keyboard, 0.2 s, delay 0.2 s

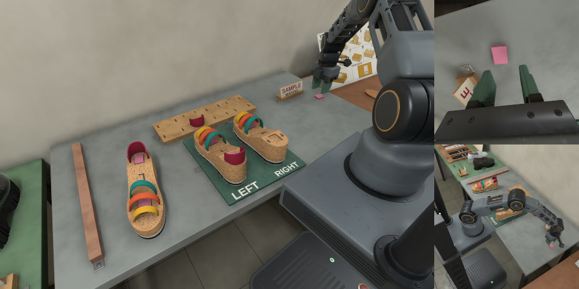R 419 497 916, -1 100 -1, 46 0 -89, 41. Base. Camera 555, -3 66 75, 100 5 0

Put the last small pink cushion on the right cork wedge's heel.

> f1 w1
